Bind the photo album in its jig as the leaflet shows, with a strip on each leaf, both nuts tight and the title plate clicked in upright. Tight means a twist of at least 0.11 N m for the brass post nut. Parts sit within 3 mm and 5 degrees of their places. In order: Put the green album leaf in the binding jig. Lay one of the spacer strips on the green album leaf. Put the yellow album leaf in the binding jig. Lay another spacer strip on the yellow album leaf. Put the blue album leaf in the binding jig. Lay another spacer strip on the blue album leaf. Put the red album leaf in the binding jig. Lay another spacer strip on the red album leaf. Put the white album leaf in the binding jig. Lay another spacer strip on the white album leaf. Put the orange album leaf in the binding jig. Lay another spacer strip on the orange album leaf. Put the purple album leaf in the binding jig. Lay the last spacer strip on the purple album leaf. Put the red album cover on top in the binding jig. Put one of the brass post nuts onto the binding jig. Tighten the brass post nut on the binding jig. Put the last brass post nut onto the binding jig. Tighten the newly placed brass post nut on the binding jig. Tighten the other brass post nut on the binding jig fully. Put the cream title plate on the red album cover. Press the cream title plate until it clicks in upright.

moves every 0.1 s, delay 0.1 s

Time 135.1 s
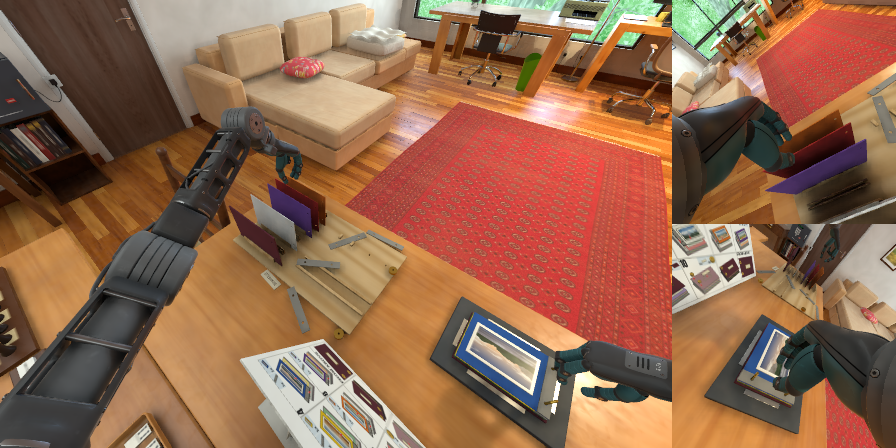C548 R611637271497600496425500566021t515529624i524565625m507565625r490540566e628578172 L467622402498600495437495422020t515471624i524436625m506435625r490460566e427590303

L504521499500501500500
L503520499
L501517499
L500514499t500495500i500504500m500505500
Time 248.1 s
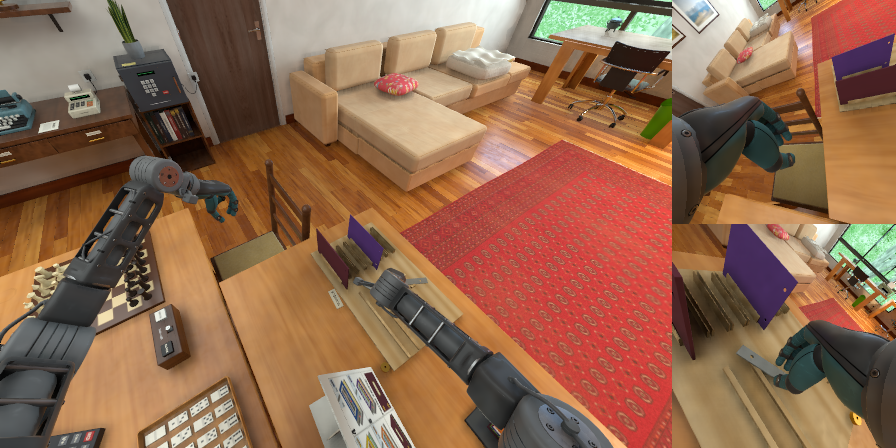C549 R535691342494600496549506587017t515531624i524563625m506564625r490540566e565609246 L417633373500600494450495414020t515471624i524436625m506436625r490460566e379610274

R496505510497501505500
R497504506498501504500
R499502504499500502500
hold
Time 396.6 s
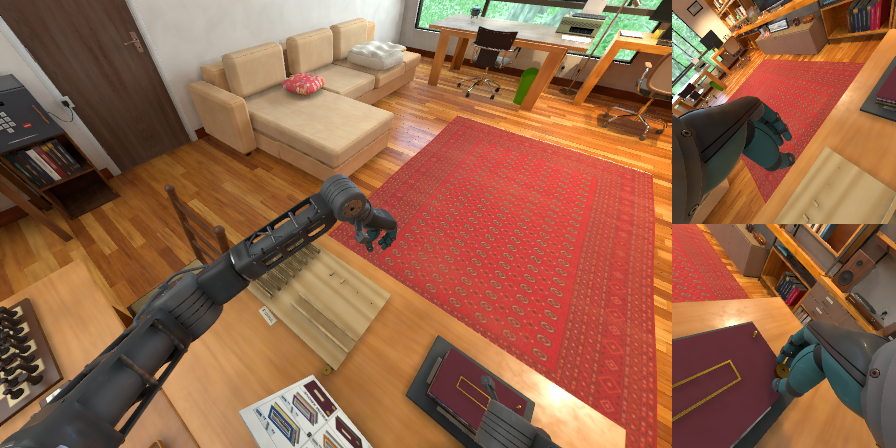C549 R596690257500600501598500481026t515527624i524567625m506568626r490540566e622603199 L527638353498600499409497458021t515471625i524436626m506435625r490459566e431615300

Ri500494500m500494500
Rt500501500i500498500m500498500
Rt501506498i500497499m500496498
R499500500t501512497i499495498m500494497r500501498
R499500500500503501500t501516495i499493497m500492496r500500497
R500500500500522501500t501514496r500500497
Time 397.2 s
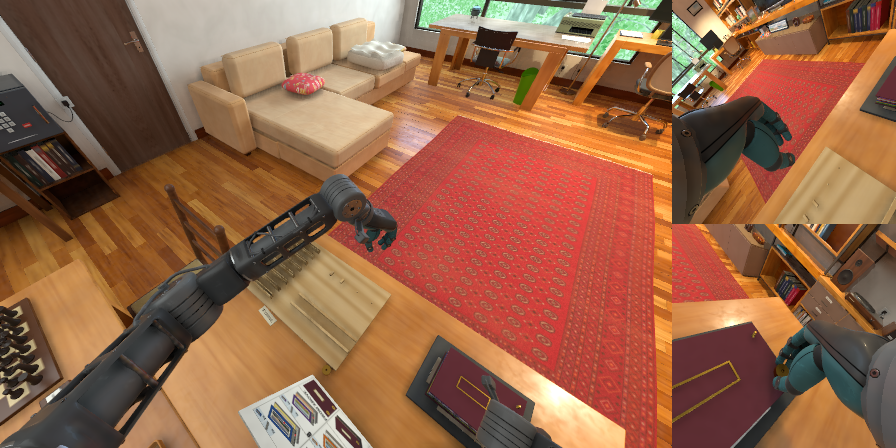C549 R597690257500600501598500481018t515530624i524563626m506563626r490540565e622603199 L527638353498600499409497458021t515471625i524436626m506435625r490459566e431615300

R500500500500544500500t501512496i499493498m500493497r500500497e492510518
R499500500500555500500t501510497i499496499m500494498r500500497
R499500500500556501500t501511497i499495499m500493498
R499500499500556501500t501512496i499494498m500492497r500501497
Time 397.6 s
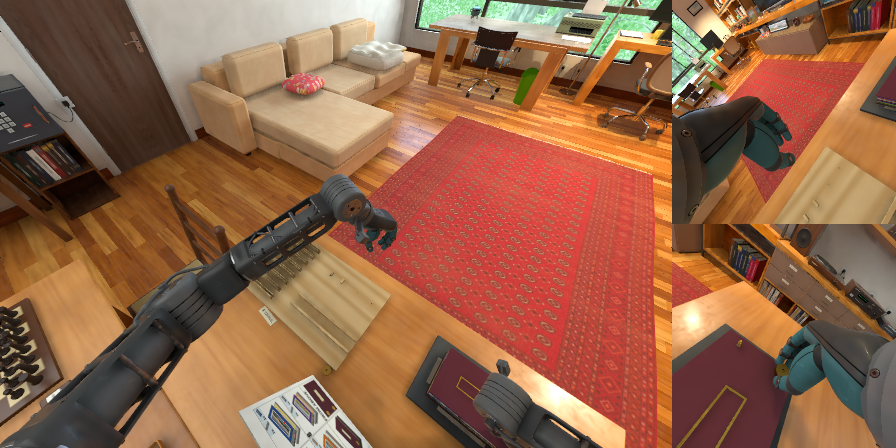C549 R597690257500600501576500435017t515531624i524562625m506564626r490540561e619607204 L527638353498600499409497458021t515471625i524436626m506435625r490459566e431615300

R499500499500557501500t501514496i499493498m499491496
R498500500500557501500r500501497
R498500500500556501500i498493498m499492497r500501498
R498500500500556501500r500501498
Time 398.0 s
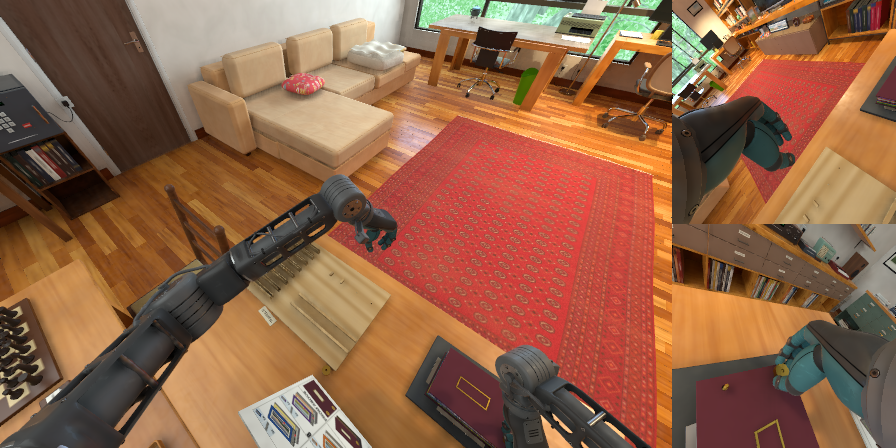C549 R597690257500600501504501400016t516531624i525562625m506563625r490541558e617611205 L527639353498600499409498458021t515471625i524436626m506435625r490459566e431615300

R498501500500556501500
R498501500500556500500
R498501500501556500500
R498501500501556501500
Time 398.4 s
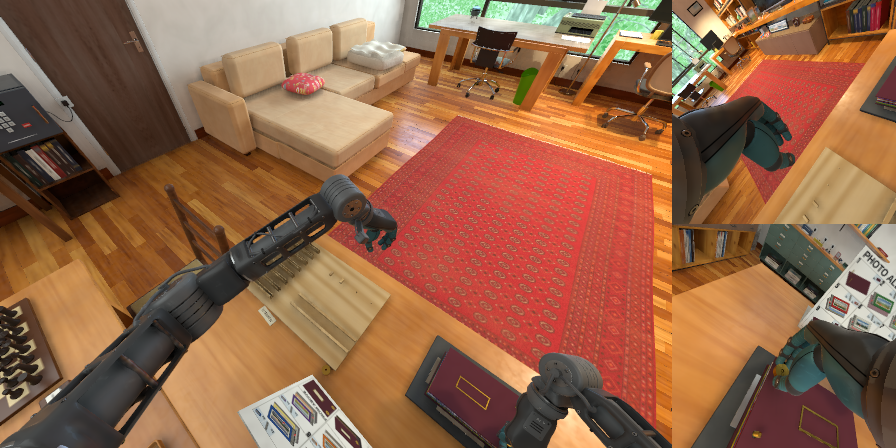C549 R597690257501600500430500429016t516530624i524562625m506562625r490542556e619612197 L527639353498600499409498458021t515471625i524436626m506435625r490459566e431615300

R499501500501557501500e510482460
R499501500501557500500
R499500500501556500500
R500500500501556501500
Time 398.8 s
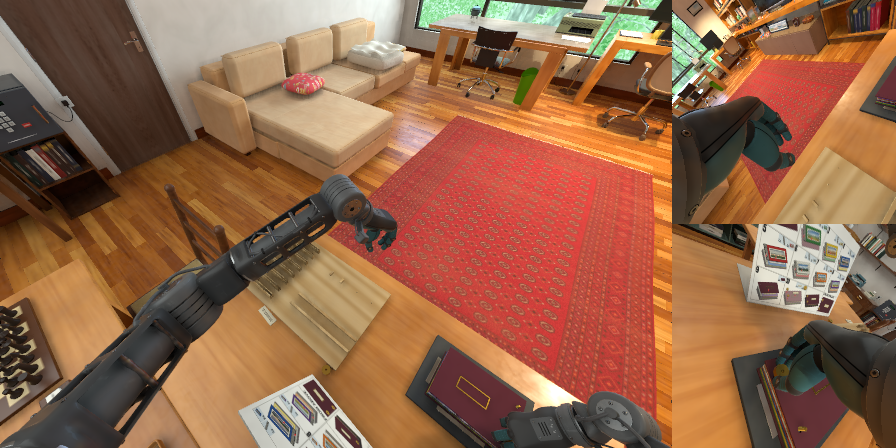C549 R597690257501600500400501503016t516530624i524561625m506562625r490542556e623605181 L527638353498600499409498458021t515471625i524436626m506435625r490459566e431615300

R500501501501554501500
R500500501501543500500
R501500500501531500500
R501500501501525500500
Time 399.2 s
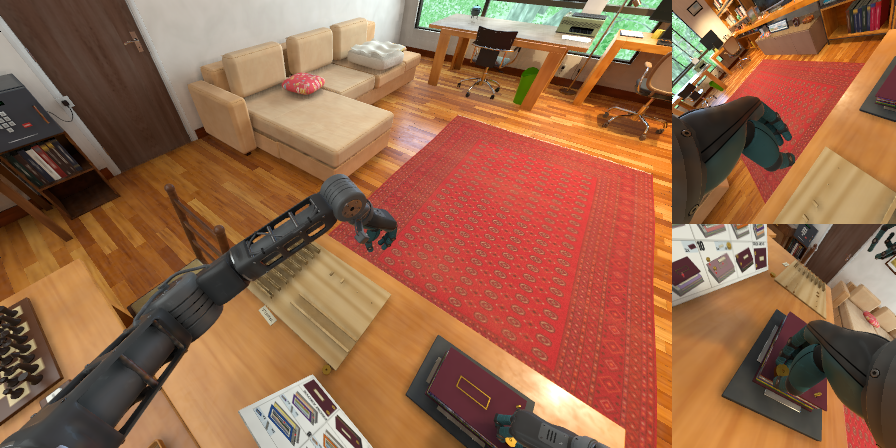C549 R596690257500600499428501569016t515530624i524561625m506562625r490542556e624595168 L527638353498600499409497458021t515471625i524436626m506435625r490459566e431615300

R501500500501524500500t500511497i500497499m500495498r500501500
R501500500501520500500
R500500501501512500500
R500500501i499496499
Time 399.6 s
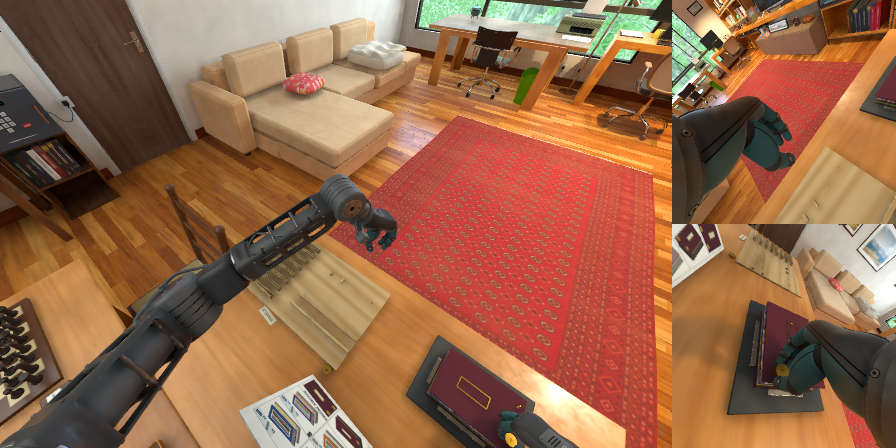C549 R597690257500600500455500589017t515530624i524562625m506563625r490543556e624591165 L527638353498600499409497458021t515471625i524436626m506435625r490459566e431615300

hold
Rt501513497i499495499m500494498
Rt501508498i499497499m500496499
R501500501500499500500t500502500i500499500m500499500
R502500501499495500500t500498500i500502500m500502500
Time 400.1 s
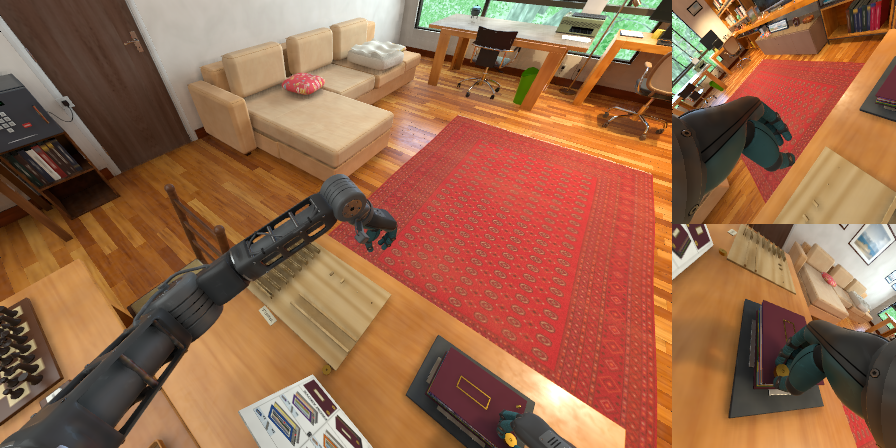C549 R596690257500600501459499591017t514530624i524561625m506563626r490543556e624591165 L527638353498600499409497458021t515471625i524436626m506435625r490459566e431615300

R502500501499487500500t500497500i500504500m500504500
R501500501500479500500t500494500i500507500m500507500r500500501
R500500501500476500500t500494500i500508500m500506500r500498505
R499500500500473500500t500496500i500505500r500499505
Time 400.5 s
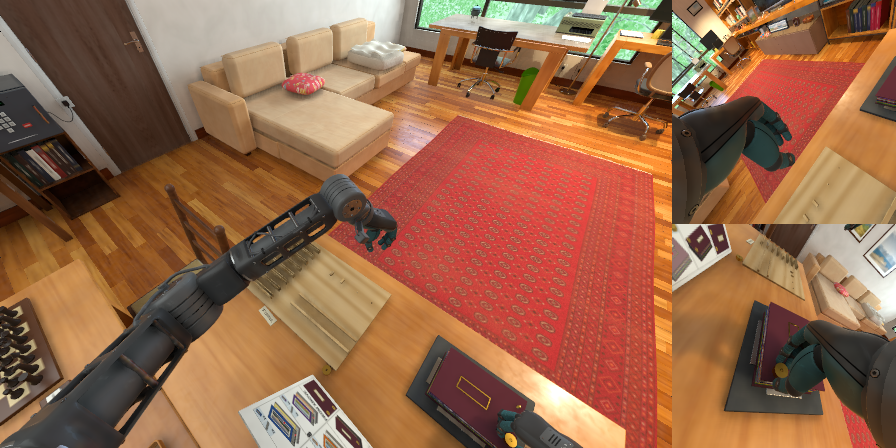C549 R597690257500600500444500583024t515527625i524566625m506567626r490543556e625592166 L527638353498600499409497458021t515471625i524436626m506435625r490459566e431615300

R499500500500463500500r500499505
R500500500500453500500i499500500r500499505
R499500501500448500500r500499504
R499500501499447499500r500499503
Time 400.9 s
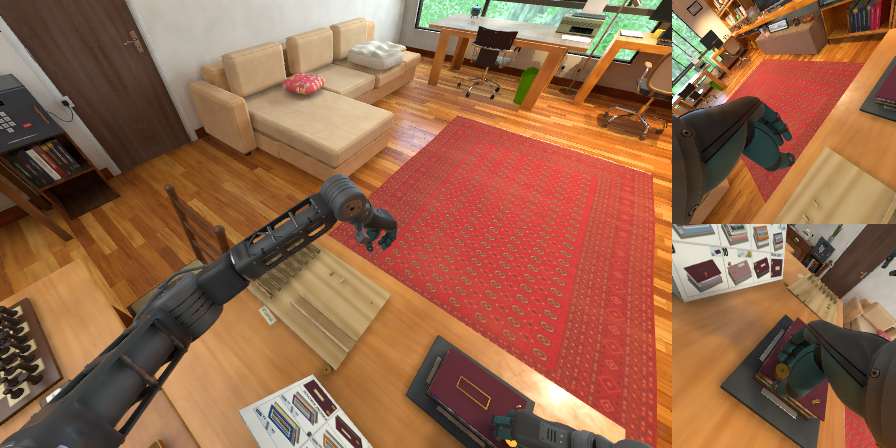C549 R597690257500600501410500544033t515523625i524571625m506571626r490541563e624599172 L527638353498600499409497458021t515471625i524436626m506435625r490459566e431615300

R500500501499447499500
R500500501499447499500e494516541
R500500500499447499500
R500500500499447498500
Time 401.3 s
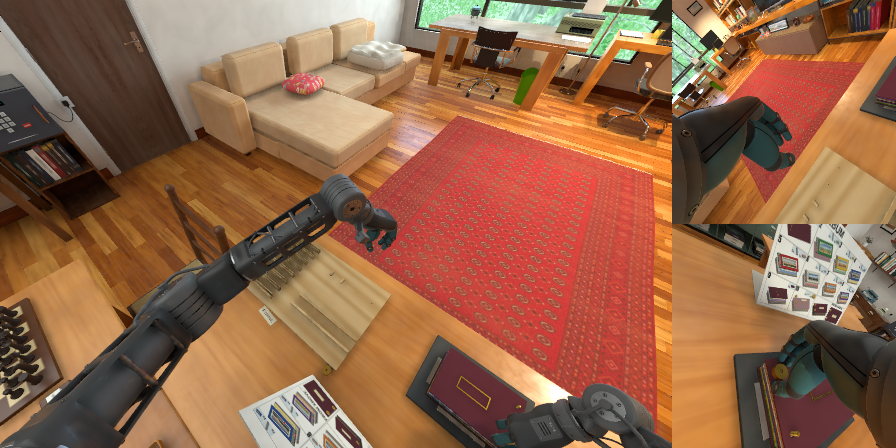C549 R596690258499600501405499470033t515523625i523571625m506571626r490540565e622608187 L527638353498600499409497458021t515471625i524436626m506435625r490459566e431615300

R500500500499447498500
R500500500499447499500
R501500500499447499500
R501501500500447498500
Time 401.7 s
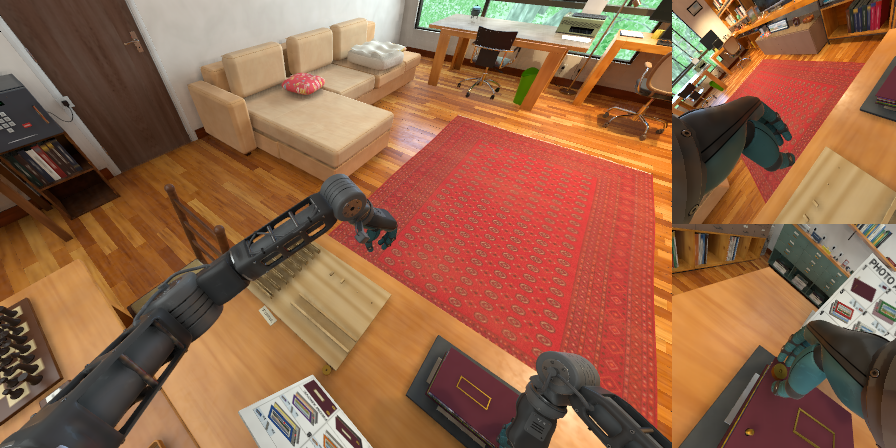C549 R596690257499600501452500412033t515523625i523571625m506571626r490540566e619611200 L527638353498600499409497458021t515471625i524436626m506435625r490459566e431614300

R501501500500447498500
R500500500500452499500
R500499500500470499500
hold
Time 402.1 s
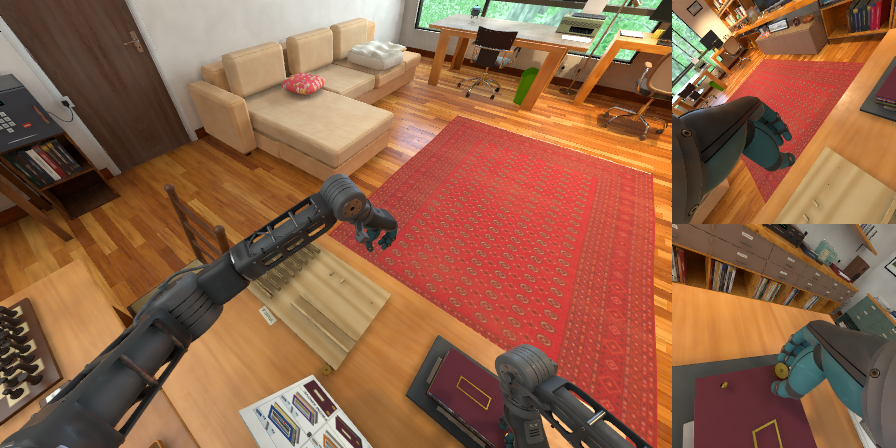C549 R596690257499600500524500403033t515523625i523571625m506571626r490540566e618610205 L527638353498600499409497458021t515471625i524436626m506435625r490459566e431614300

hold
hold
Rt501503500i500499500m500498500
R500501500t500502500
hold
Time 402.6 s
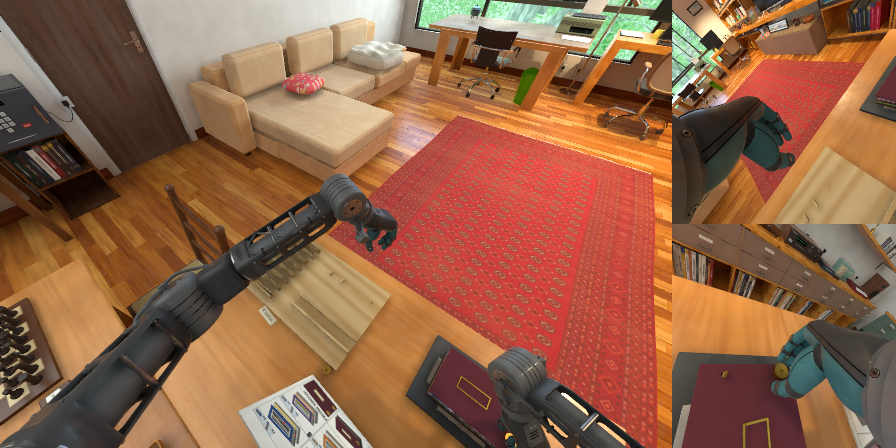C549 R597690257500600500533500406031t515524625i523570625m506570626r490540566e618610206 L527638353498600499409497458021t515471625i524436626m506435625r490459566e431615300

R500502500
hold
R500501500
R500501500
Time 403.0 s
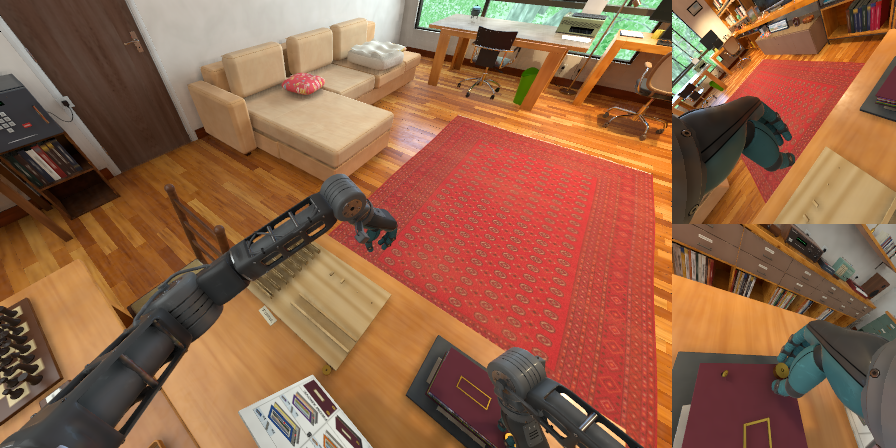C549 R597690257500600500533500406029t515525625i523570625m506569626r490540566e618610206 L527638353498600499409497458021t515471625i524436626m506435625r490459566e431615300

R500502500
hold
R500500500m500501500
hold
Rt500499500
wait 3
Rt501503500i500499500m500499500
Rt501508498i500497499m500497499r500500499
Rt501511497i500495499m500495498r500500497
Rt501508498
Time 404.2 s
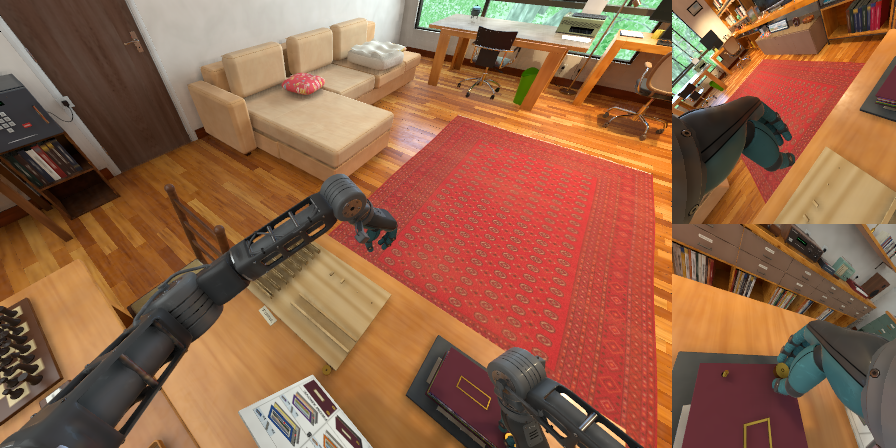C549 R597690257500600500533500406024t515529624i523568625m506567625r490540565e618610206 L527638353498600499409497458021t515471625i524436626m506435625r490459566e431615300

Rt501511497i499494499m500494498r500500497
Rt502520493i499491497m499491497r500500497
Rt502525490i499488496m499489496
Rt502525490r500501497
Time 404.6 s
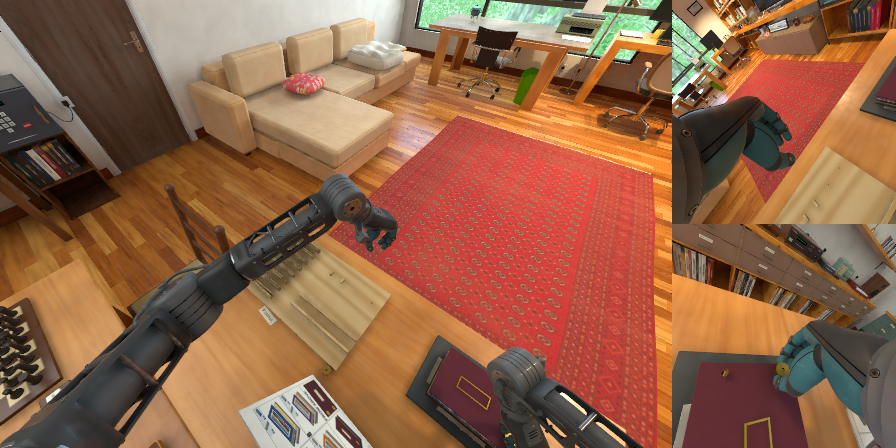C549 R597691257500600501533500406016t516532623i523564624m506563623r490540561e617610206 L527638353498600499409497458021t515471625i524436626m506435625r490459566e431615300

R500499499t502526490i498488497m500490496r500501497
Rm500490497
Ri498487496r500501498
Rm500490496r500501498
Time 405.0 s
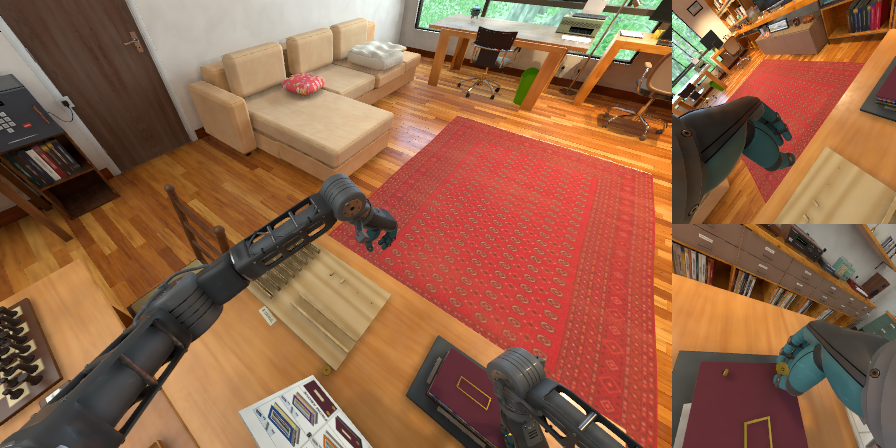C549 R596690258500600501533500406015t516533623i524564625m505562624r490542558e617610206 L527638353498600499409497458021t515471625i524436626m506435625r490459566e431615300

hold
R501500499500504500500
R501500499500511500500
R501500499500517500500
R500500499500520500500
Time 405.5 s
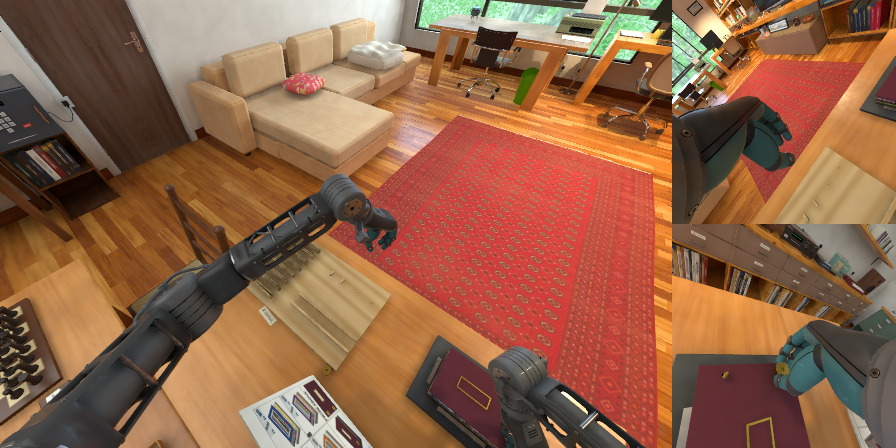C549 R597690258500600501526501403014t515533623i525563625m505562624r490542556e617610206 L527638353498600499409497458021t515471625i524436626m506435625r490459566e431615300

R500500499500521500500
R500500499500520501500
R500500499500520501500
R500500499500520500500
